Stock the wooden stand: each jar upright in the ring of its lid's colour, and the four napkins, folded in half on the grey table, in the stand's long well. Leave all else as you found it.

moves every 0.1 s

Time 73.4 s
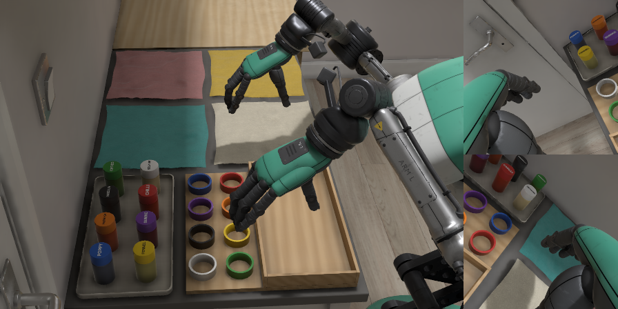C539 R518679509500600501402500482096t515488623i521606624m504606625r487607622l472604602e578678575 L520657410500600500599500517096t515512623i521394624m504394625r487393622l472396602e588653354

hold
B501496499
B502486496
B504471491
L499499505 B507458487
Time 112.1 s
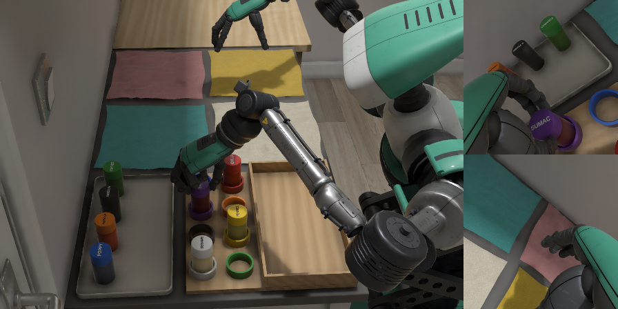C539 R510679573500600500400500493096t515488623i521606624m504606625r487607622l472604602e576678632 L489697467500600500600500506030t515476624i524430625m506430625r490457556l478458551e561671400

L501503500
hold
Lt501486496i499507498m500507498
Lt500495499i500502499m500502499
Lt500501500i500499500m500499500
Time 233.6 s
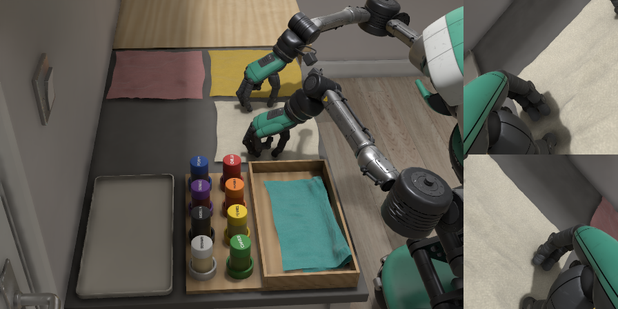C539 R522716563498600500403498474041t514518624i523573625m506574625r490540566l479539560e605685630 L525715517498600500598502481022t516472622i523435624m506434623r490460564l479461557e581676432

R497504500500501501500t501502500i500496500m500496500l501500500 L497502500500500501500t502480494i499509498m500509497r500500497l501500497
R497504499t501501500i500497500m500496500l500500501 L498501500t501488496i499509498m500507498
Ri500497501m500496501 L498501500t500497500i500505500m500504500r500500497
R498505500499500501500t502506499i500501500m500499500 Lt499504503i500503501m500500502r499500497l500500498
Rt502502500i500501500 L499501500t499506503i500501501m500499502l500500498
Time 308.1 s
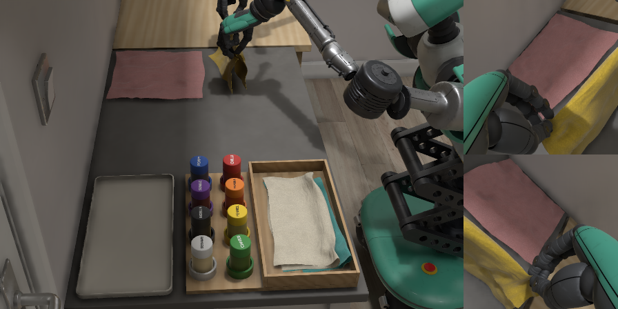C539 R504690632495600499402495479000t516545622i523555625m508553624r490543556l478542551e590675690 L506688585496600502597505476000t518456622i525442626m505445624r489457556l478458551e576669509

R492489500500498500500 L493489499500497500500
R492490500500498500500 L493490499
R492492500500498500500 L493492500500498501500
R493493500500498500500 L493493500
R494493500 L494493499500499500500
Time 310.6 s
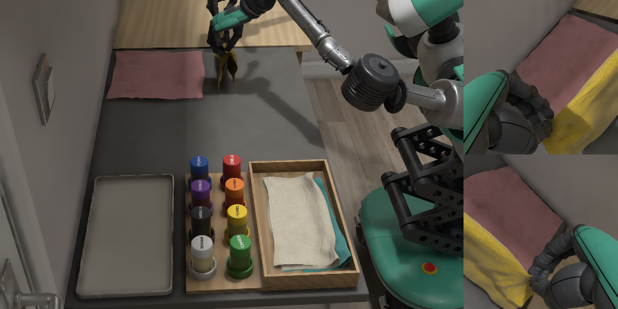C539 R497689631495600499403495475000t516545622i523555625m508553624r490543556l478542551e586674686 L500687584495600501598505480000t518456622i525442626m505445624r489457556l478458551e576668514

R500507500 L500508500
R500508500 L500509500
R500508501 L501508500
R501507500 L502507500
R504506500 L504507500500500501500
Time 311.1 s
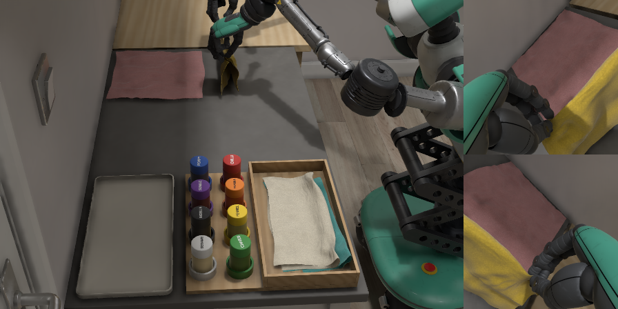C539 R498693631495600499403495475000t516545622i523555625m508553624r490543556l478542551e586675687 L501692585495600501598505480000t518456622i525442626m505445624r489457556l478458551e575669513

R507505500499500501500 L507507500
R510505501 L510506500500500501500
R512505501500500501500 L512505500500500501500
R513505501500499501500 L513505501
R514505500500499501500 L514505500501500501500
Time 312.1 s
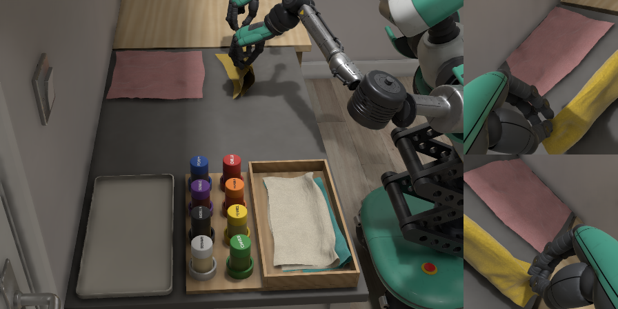C539 R511699632490599497404490475000t516545622i523555625m508553624r490543556l478542551e597680696 L514697585490599502598510481000t518456622i525442626m505445624r489457556l478458551e578671503

R515505501500500501500 L516505501500500501500
R515506501499500501500 L515506501501500501500
R515506501499500501500 L515506501
R515507501500500502500 L515506501500500502500
R515507501500499502500 L515506501
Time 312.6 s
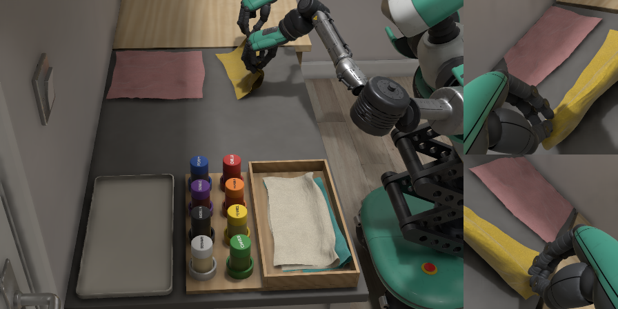C539 R519702633487599497404486475000t516545622i523555625m508553624r490543556l478542551e603683701 L522701586487599503597513481000t518456622i525442626m505445624r489457556l478458551e579672499

R514508501 L514507501500500501500e503498494
R514507501499500501500 L513507500500500501500
R513508501 L513507500500500502500
R512507500500500502500 L513507501
R512507500 L512507501501500501500
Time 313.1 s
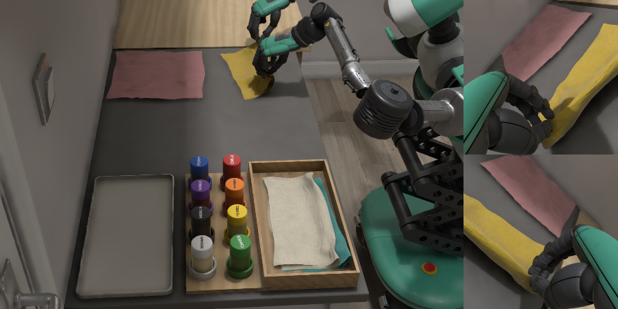C539 R526706633484599496405483475000t516545622i523555625m508553624r490543556l478542551e610685704 L529705586484599503597516481000t518456622i525442626m505445624r489457556l478458551e580672497

R512507501499500501500 L511506501501500501500
R511507501499500501500 L511506501500500501500
R510507501 L511507501500500501500
R509507500500500501500 L510507500500500501500
R509507500500500501500 L509506500500500501500
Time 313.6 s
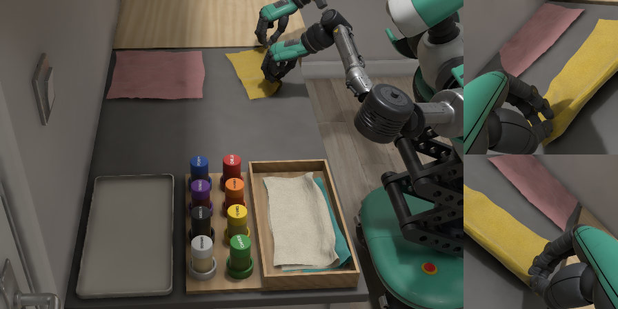C539 R531710634482598495405482475000t516545622i523555625m508553624r490543556l478542551e615687706 L534708587482598504597518481000t518456622i525442626m505445624r489457556l478458551e580674495

R509507500500499501500 L508505500
R508506501 L508505501500500501500
R507505501500500501500 L507505501
R506505501 L507505500500500501500
R506505500499500501500 L506505500
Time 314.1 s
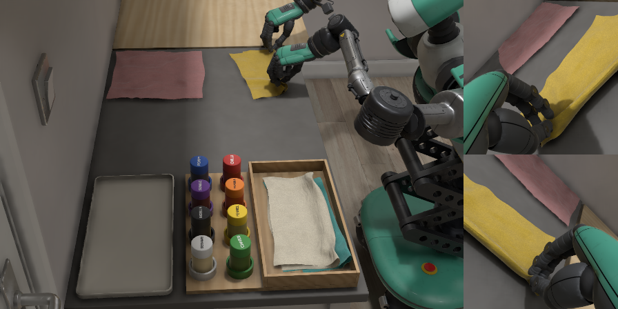C539 R535714634481598495405480475000t516545622i523555625m508553624r490543556l478542551e620688708 L538711587480598504596520481000t518456622i525442626m505445624r489457556l478458551e580675494

R506504500 L505504500500501501500
L503503500
R501501500
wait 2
L501499500
Rt501515494i499490496m497492496r500499501l501499501 Lt500486494i497511496m501507497r500501502l501500501
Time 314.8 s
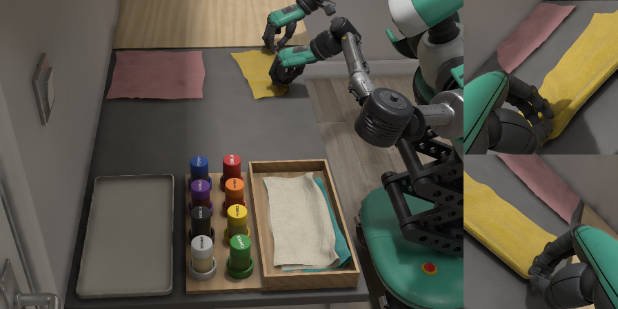C539 R536714634480598494405479475000t516545622i523555625m508553624r490543556l478542551e622689708 L539713587480598504596521480000t518456622i525442626m505445624r489457556l478458551e580676494

R501500500t500498500i500501499m498502499r500498504l501498505 L501499500t498503500i498501499m501497500r501503504l501501503
Rt499493502i501502500m499504501r500499506 L501499500t497509502i499499500m501496501r500502508l501503506
R502499500t499485502i500508500m500511501r500499505l500499504 L502499501500500499500t497516502i499493500m500489501r500501507l501502507
R502499500501500499500t498488502i500504501m500507501 L502499501t498511502i500496500m500495501r500500505
R502498500t499490500i500508500m500508500r500500502l500500502 L502499500500500499500t500510501i500493500m500493501
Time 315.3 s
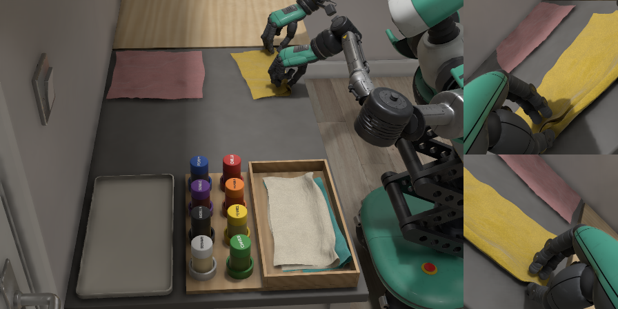C539 R537714634481598495405480475013t515533624i524561625m507561625r490541562l478540556e622689708 L540712587480598504596520480016t515468624i523438625m506437625r490460565l479461558e580675494

R502498500500500498500t500498500i500502500m500501500r500500502 L502498500500499498500t500502500i500498500m500499500r500500501l500500501
R503497500500500497500t500495500i500507500m500506500l500500502 L503497500500499497500t500506500i500493500m500494500r500500501
R502496500501500497500t500492500i500509500m500509500r500500502 L503496500499500497500t500507500i500492500m500492500
R501494499501500497500t500492500 L501495500499501497500t500507500i500493500m500493500e501494501
R501494500501500496500r500499501l500499501 L500493500499500496500
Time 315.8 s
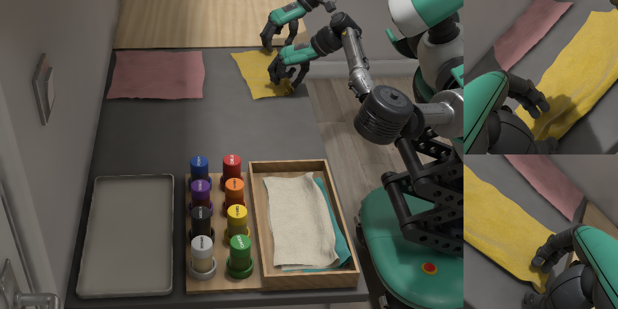C539 R538713634485599496404485475032t515523624i524571625m507571625r490541565l478540559e620688708 L541711587485599503597515481033t515477624i524429625m506429625r490460566l479461559e580674495

R500493500501500496500r500499501 L500492500499500496500
R499492500501500496500l501499501 L500492501500500496500
R499491499501500496500 L499492500500500496500
R499492499501500497500 L499492500499500497500
R499492500501500497500 L499492500499500497500
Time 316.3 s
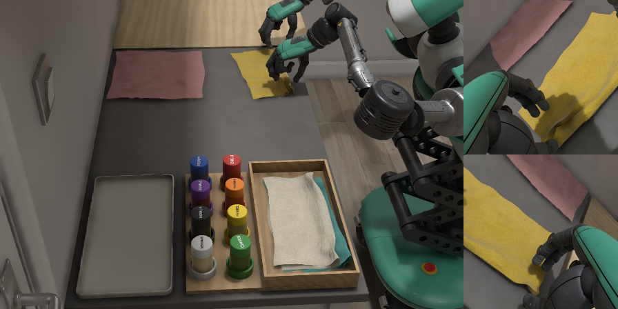C539 R538709634492600498404492475036t515521624i524572625m507573625r490540566l479539560e616686706 L541707587492600502598508480036t515478624i524428625m506428625r490460566l479461559e580672496

R499493500e494494499 L499493500
R499496500501500499500e498495500 L499496500500500499500
hold
R501500500
hold
R500499500t500497500i500503500m500503500 Lt500499500i500501500m500501500
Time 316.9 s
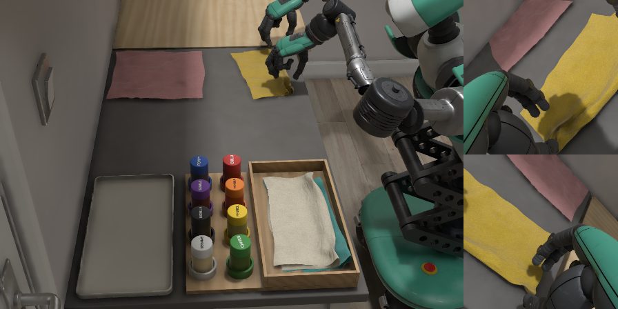C539 R537707634495600499403494475036t515521624i524572625m507573625r490540566l479539560e614685706 L541705587494600501598506480036t515478624i524428625m506428625r490460566l479461559e580672497

R498500500t500493500i500507500m500507500 L501501499
R494501499 L502503499
R489502498 L503507500500500499500
R484503497 L504509500
R479504496 L506511500
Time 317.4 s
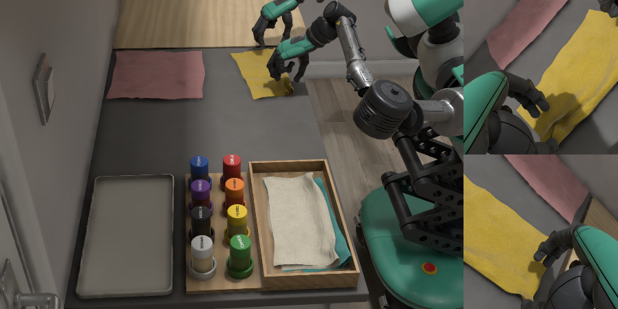C539 R533708633495600499403495475050t515515624i524579625m507579625r490540566l479539560e611684705 L542708587495600501598505480034t515477624i524428625m506429625r490460566l479461559e580673497

R476504495 L506512499
R479506496500500501500 L505511499499500499500
R484507497 L504508500
R491510499 L503505501
R497511499 L501504500
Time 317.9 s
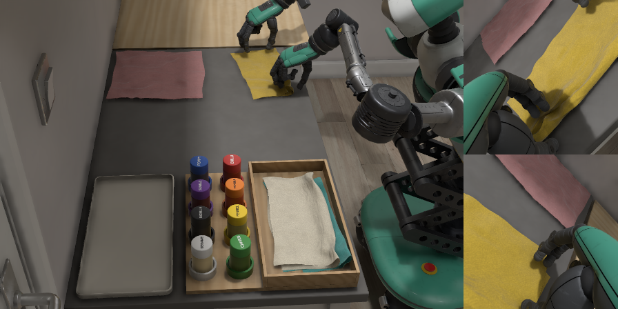C539 R523712632494600499403494474050t515515624i524579625m507580625r490540566l479539560e604684702 L544713587496600500598504480034t515477624i524428625m506429625r490460566l479461559e579675496

R500510499 L500504500
R501507500 L500504500
R501506501 L501504500
R500504500 L501503500
R500504500
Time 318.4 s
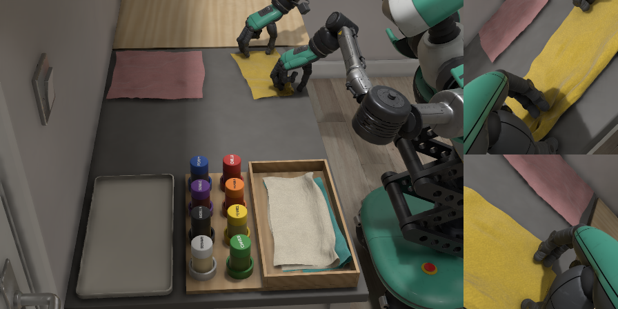C539 R523715631494600499404494475049t515515624i524579625m507580625r490540566l479539560e605685702 L544715587496600501598504480033t515477624i524428625m506429625r490460566l479461559e579676496

Lt500501500
R501504500t501499500 L499502500t500502500
R503504500
R504504501
R505503501t502497501 L500502500
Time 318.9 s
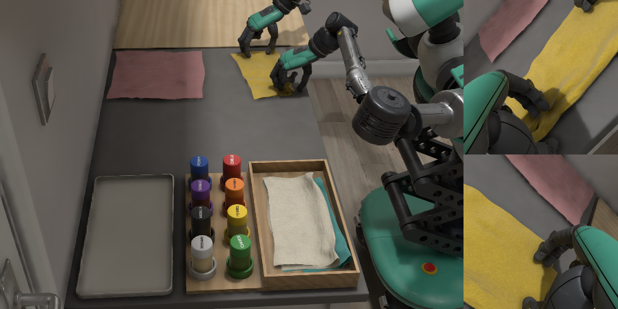C539 R524715631494600499404494474046t514518623i524579625m507580625r490540566l479539560e605686702 L544715587496600501598504480034t515477624i524428625m506429625r490460566l479461559e579676496

R507503500t502495501
R507503500t502493501 Lt500502501
R507503501t502492501
R507503501t502491501
R507503500t501490501
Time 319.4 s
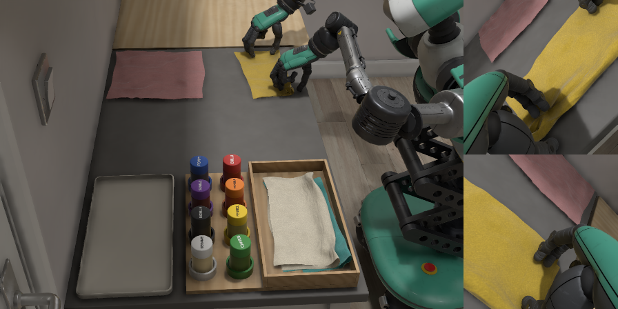C539 R528715632494600499404494474046t515518624i524579625m507580625r490540566l479539560e607686703 L544715587496600501598504480034t515477624i524428625m506429625r490460566l479461559e579676496

R506504500t501490501
R506504501t501490501
R505504501t501490501
Rt501490501
hold
Lt500503500
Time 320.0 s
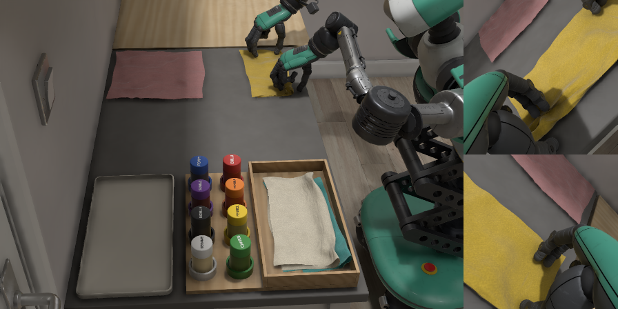C539 R529715632494600499403494475051t515514625i524579625m507580625r490540566l479539560e609686704 L544715587496600501598504480034t515477624i524428625m506429625r490460566l479461559e579676496

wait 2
R503505500
R504505500t500493499
R505505501 Lt500503501
R506505501
R506504500t500493500
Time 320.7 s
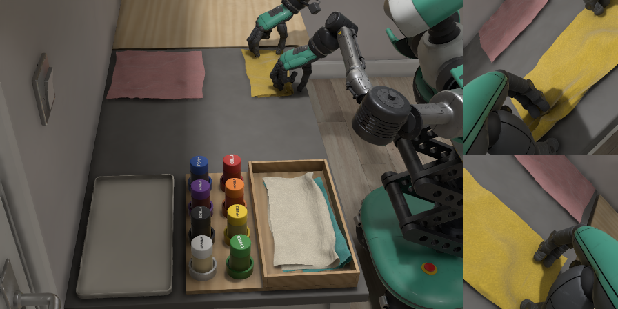C539 R531715632494600499403494475050t515514624i524579625m507580625r490540566l479539560e610686704 L544715587496600501598504480034t515477624i524428625m506429625r490460566l479461559e579676496

R505503500
R503500500
R502497501
R502493501
R503490500t500501500i500498500m500497500
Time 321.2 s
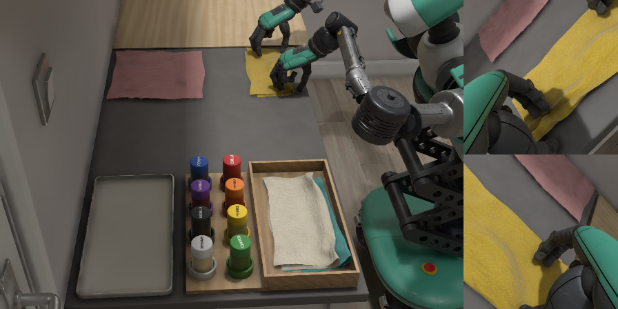C539 R532715632494600499403494475056t515508624i524579625m507580625r490540566l479539560e611686705 L544715587496600501598504480034t515478625i524428625m506429625r490460566l479461559e579676496

R507491501t500505500i500497500
R511493502t500509500i500495500m500495500
R514496502500500499500t500502500i500500501m499500500
R515498502t500507500i500497500m500497500r500500499l500500499 Lt500503500
R513500502500500499500t500502500i500498500r499500500l500501500
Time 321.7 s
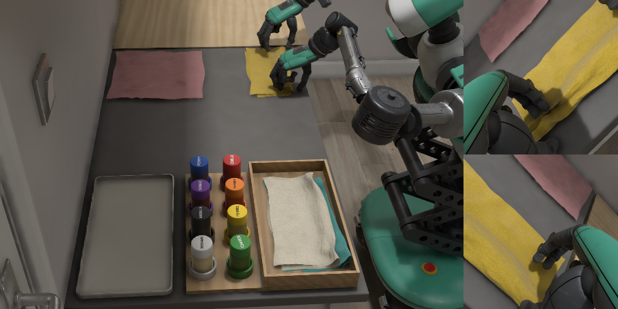C539 R537711633495600499403494475048t515514624i524576626m506576625r490540566l479539560e614686706 L544715587496600501598504480034t515478625i524428625m506429625r490460566l479461559e579676496

R510501502t500505500i500495500m500495500l500501500
R507502501t500505500i500496500l500500501
R505502501
R503502500t500504500
R501502500t500508499i500496499m500496499r500500499l500500499
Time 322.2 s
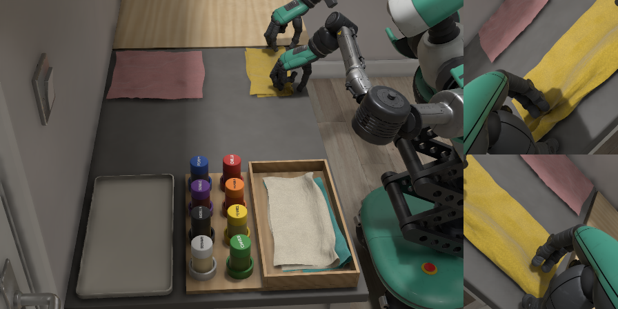C539 R542712634495600499403495475035t516521624i524571625m506571625r490540566l479539560e617687707 L544715587496600501598504480034t515478624i524428625m506429625r490460566l479461559e579676496

Rt499501500i501500500m500499500r501500500
Rt499500500i500501500m500501500
Rm500502501l501500500
Rt500499500
Rt500502500i500497500m500498500
R502500500t500504500i500498500 L500502500499500497500
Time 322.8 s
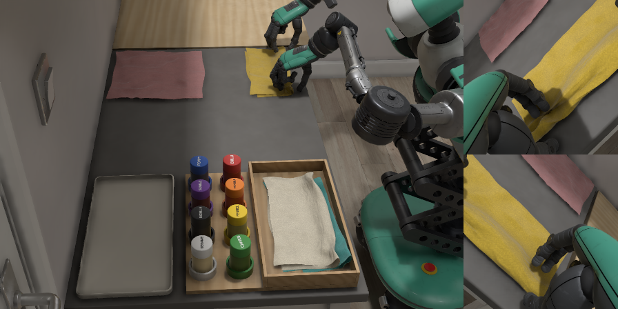C539 R542712634495600499403495475033t515523624i524570625m506571625r491540566l479539559e617687707 L544715587496600501598504480034t515478624i524428625m506429625r490460566l479461559e579676496

R504500501500500501500t501513497i499494499m500494498r499501498l500500498 L499501500499500493500e499498503
R506500502t500502500i500499500m500499500r499500500l500500501 L499501500499500492500
R507500502t501509498i499495499m500495499r500500498l500500499 L500501500498500492500t500499500
R505502501t500495502i501502501m500501501r500500501l500500501 L502501500
R502503500 L503502500t500498500i500501500
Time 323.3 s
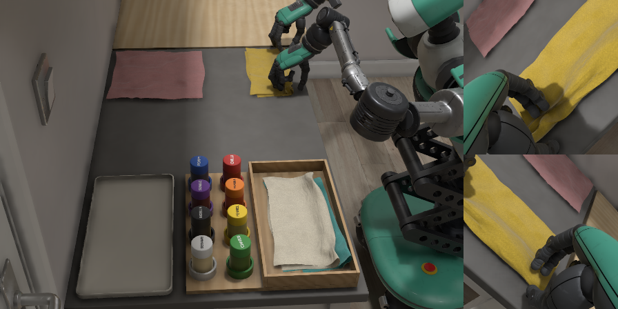C539 R544712634494600499403494475018t516532623i523565625m506565624r490540565l479539559e620688708 L544714587507600499598493481036t515479624i524428625m506429625r490460566l479461559e578675498

R500505500 L505502500
R500506500i500501500 L506502500t500499500
R500507500 L506502500i500502500
R500506500 L506502500
R500504500 L505502500
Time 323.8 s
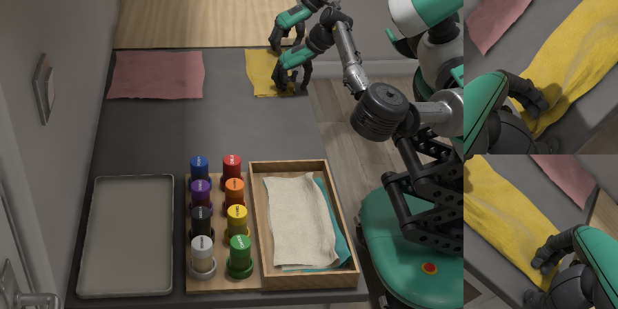C539 R544715634494600499403494475026t515526625i524568625m506567625r490540566l479539559e621688708 L546714587507600499598493481035t515478624i524428625m506429625r490460566l479461559e579675498

R500504500 L505502501i500502500
L504502501
R500504500t500499499 L503502501
hold
Rt499498500
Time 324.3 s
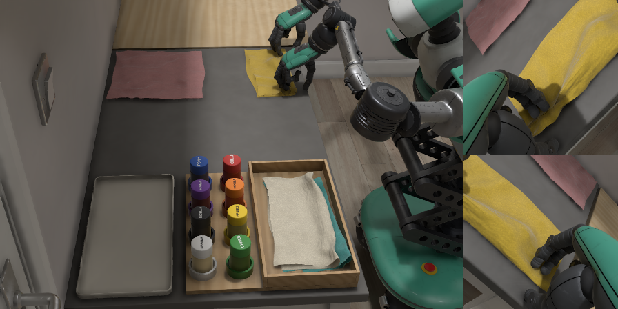C539 R545716634494600499403494475026t515526624i524568625m506567625r490540566l479539559e621688708 L548714587507600499598493481034t515478624i524429625m506429625r490460566l479461559e579675498

Li501502500
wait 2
R500500500 L501499500i500501500
R500497500t500498501 L501496500500500501500
R500494500t500497501 L501492500501500503500
R500491500t500499500 L501490500501500505500t500497500i500501500m500502500
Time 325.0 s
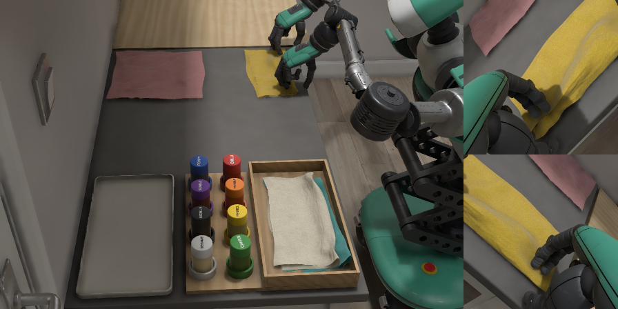C539 R544714634494600499403494475028t515524625i524568625m506567625r490540566l479539559e621688708 L548712587505600499598495481033t515478625i524430625m506429625r490460566l479461559e579674497

R500492500t500501500 L501492500501500506500t500494499i499502499m500502499r500500499
R500494500 L500494500501500507500t500498500i500501500m500502500r500501500
R500496500 L500497500501500506500t500495499i499503500m500502500r500500499
R500497500 L500498500501500504500t500501500i500499500m500500501r500500501
R500498500 Li500499500
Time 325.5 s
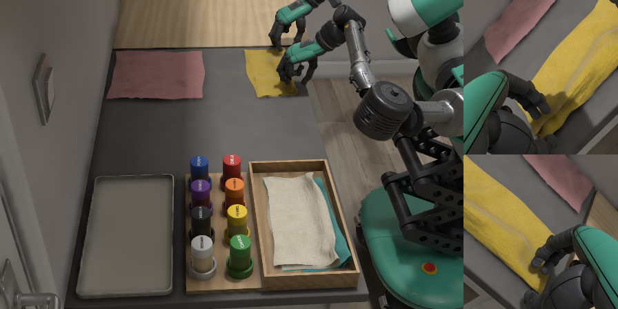C539 R544712634494600499403494475027t515525625i524568625m506567625r490540566l479539559e620687708 L548710587495600501598505481027t515473624i523432625m506431625r490460566l479461559e580673496

hold
hold
hold
R501502500 L500503500500500501500e501498499
R501505500 L500505500500500502500
R500507500 L500507500
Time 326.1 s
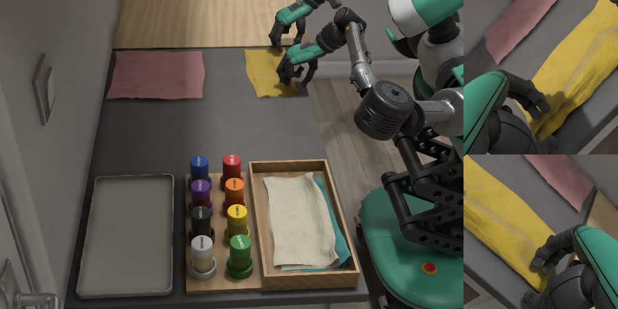C539 R545713634494600499403494475027t515526625i524568625m506567625r490540566l479539559e620687708 L547711587493600501598507481029t515475624i524431625m506431626r490460566l479461559e580673496

R500507500 L500508500
R500506500 L500507500
R501506500 L501506500
R501505500 L501505500
R500504500 L500504500
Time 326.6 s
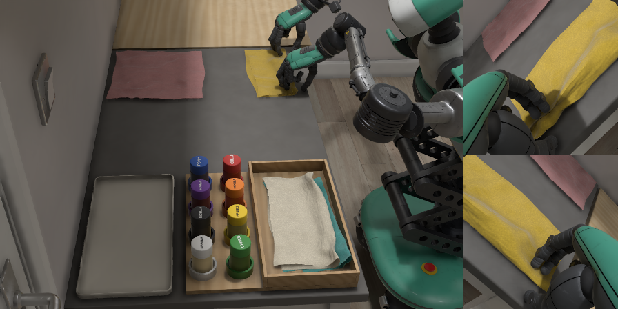C539 R545715634494600499403494475027t515526625i524568625m506567625r490540566l479539559e621688708 L547715587493600501598507481029t515475624i524431625m506431626r490460566l479461559e580674496

hold
R500504500 L499503500
Lt500501501
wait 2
R498504499499500501500t501502500i500498500m500499500 Lt500499500m500502499
Rt501507498i499496499m500497499r500500499l500500499 L498503500500500501500t501493499i500503500m500505499r500500498l500500499
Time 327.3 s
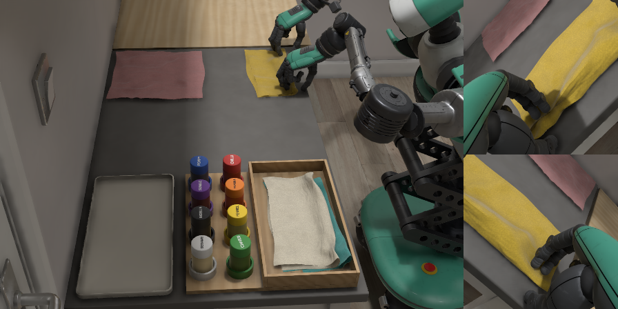C539 R545715634493600498403493475027t514525625i524567625m506567625r490540566l479539559e621688708 L547715587493600501598507481028t515474624i524431625m506432625r490460566l479461559e580674496

R498504500500500501500t502517496i499492498m500493498r500500497l500500497 Lt501485496i499507498m500509497r500500497l500500498
R497504500500500501500t502520495i499492498m500492497l501500497 L497504500t502482495i499508498m500508497r500500497l501500497
R496503499499500502500t502522492i499491497m500491496r500500497 L496503501500500501500t502478492i499510497m500510496r500500497
Rt501514495i499493498m500493498r500500497l501501498 Lt501486495m500506498r500500497l501499497
R499500500t501510496i499493498m499494498l501501498 L499499500500500501500t501487495i499508498m499507498r500500497
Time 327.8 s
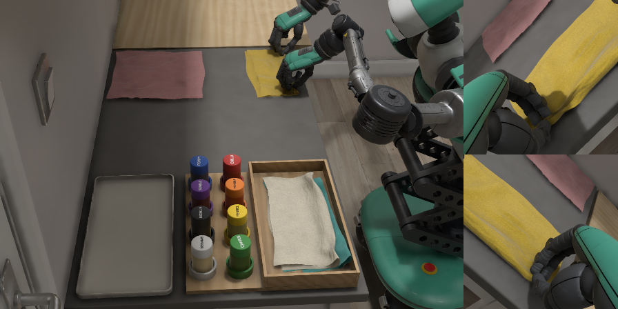C539 R543716634492600497404491475000t516547619i522557623m506557622r490540562l479540556e622689708 L546715587492600501598508481000t517456619i523441623m506442622r490460562l479460555e579675496

R499500500500500501500t501510496i499493498m499494498r500500497l500500498 L499500500m499506498r500500497l500500498
Ri499493498m499493498r500500497l500500498 L498500500500500501500t501488495i499509498m499508498r500500497l500500498
Rt501510496i499492498l500500498 Lt501487494l500500498
R499501500500500501500t501511495m500493498r500501497l500501498 L498500500501500502500t501486494i499510497m500508497r500499497l500499498
R498501499500500502500t502513494i499491497m500493497l500501498 L498501500501500502500t501485494i498511497m500508497
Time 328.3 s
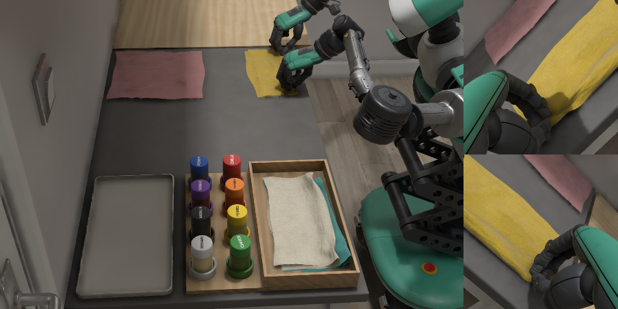C539 R543716634490599497404489475000t516547619i522556623m505554622r490541558l479541552e622688708 L545715588489599502598511481000t517456620i523441624m505445623r490460558l479460552e580675496

R498501499t502514494i499491497m500493497 L498501500l500499499
R497502500i499491497m500493497r500501499l500501499 L498501501t501484493m500509496r500499499l500499499
Ri499490497m500493497 Lt501483493i499512496m500509496
Rt501515493i499490496m500493497r499501499 Li499513495r499499499
R499502500t501516493m500493497r499501499 Lt501482492m500510495r499499499
Ri498490496r500502499 Lr499498499
Rt501517492i498490496m500493497 Li497514495
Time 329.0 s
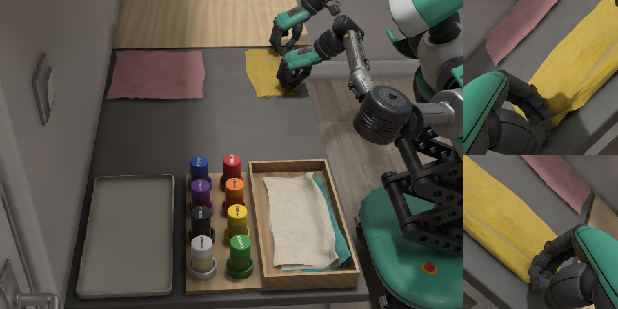C539 R542716633489599497404488475000t517546621i523554624m506552622r490543556l478542551e622689708 L545715588489599502598511481000t519456621i524441625m507446623r490457556l478458551e579675496

Rr500501500
Ri498489496 L499501500
R499500500t501518491m499492496 L499499500m499510496
R498498500 L498497500t500481491
R498496500 L498495500
R498493500t501519491i497489495 L498492500t500480491i497514495m498510495
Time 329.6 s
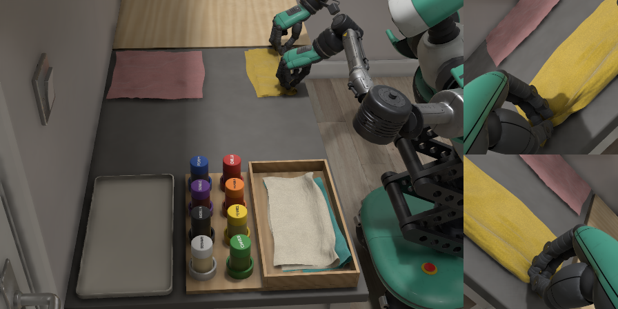C539 R542715633489599497404489475000t517546621i524554624m507550622r490543556l478542551e621688708 L544714588489599502598511481000t519456622i524442625m507447624r489457556l478458551e580675496

R498492500 L499491499
R498492500m499493497 L498491499i497515494
R498492500i498488495 L498491499t500480490
R498492500 L498492499t501482491i497516494
R499493500t501519490 L499493499e502494500
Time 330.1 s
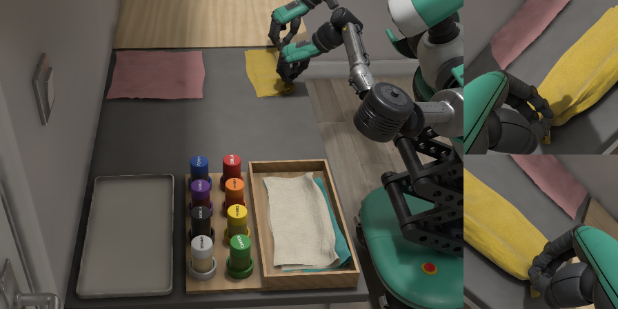C539 R541711634489599497404489475000t517547621i523554625m506548622r490543556l478542551e619688708 L543709587489599502598511481000t517452621i524442626m505454620r489457556l478458551e580673496

R499495499500500499500i497487495 L499494499
Lm500504498
R500499500 L500499500
Rt502519491 Lt502488494
Rm499493496
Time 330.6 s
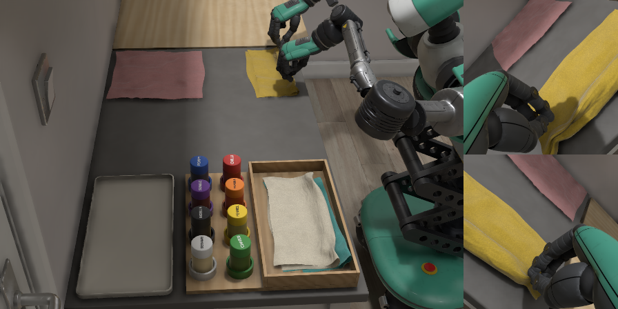C539 R540710633490599497404490475000t517548621i523554625m507548622r490543556l478542551e618687707 L543708587489599502598511481000t517447619i524445625m505457619r489457556l478458551e580672495

Lm500501500
L500500500500500499500
Rt501519490i497486494 L502500500499500497500t500498498i498506497m501494502r500501502l500500501
L503500500499500495500t499517504i500493500m501481506r500501503l500501503
L504499500t498530505i500485500m501475506r500502508l501503506
L505499500t497532505i500485501r500501505l501502507
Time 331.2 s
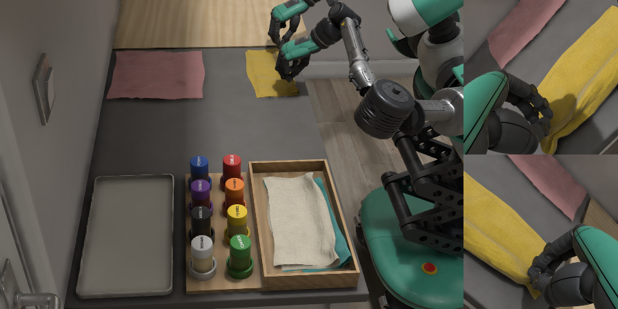C539 R540710633490599497404490475000t518548622i523554625m507549623r490543556l478542551e618687707 L544708587494600501598506481003t517459622i524439625m506443623r490458559l478460554e580672496

L506499500t498521503i499488501m500485502
L505500500t500508501i499495500r500500502
L503500500r500500502
L501501500m500498500
Lr500500502
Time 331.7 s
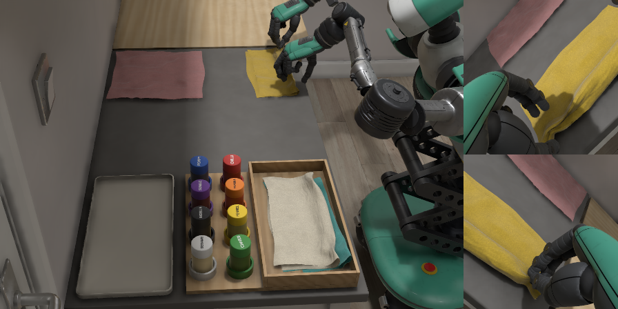C539 R540710633490599497404490475000t518548622i523554625m507549623r490543556l478542551e618687707 L546708587494600501598506481037t515479625i524427625m506428625r490459564l478461559e580672496

L501501500
L501501500r500501501
L500502499r500501501
L500503499
L500503500
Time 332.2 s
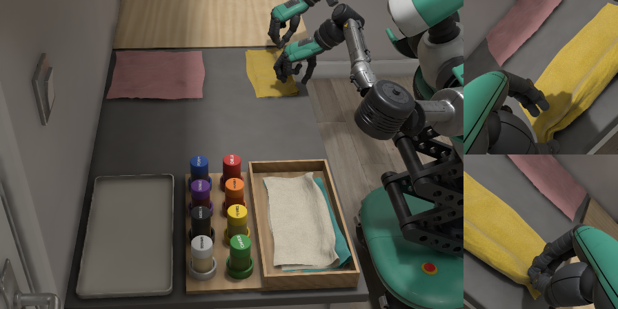C539 R540710633490599497404490475000t518548622i523554625m507549623r490543556l478542551e618687707 L546709587494600501598506481037t515479625i524427625m506427625r490460566l479461559e580672496

L500504501
L501506500
L501507500
L500507500
L500507500
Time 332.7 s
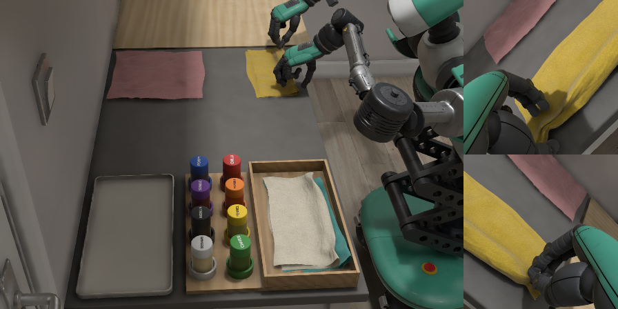C539 R540710633490599497404490475000t518548622i523554625m507549623r490543556l478542551e618687707 L546712587494600501598506481037t515479625i524427625m506427625r490460566l479461559e580674496

L501507500
L501506500
L500504500
L500503500
L500504500
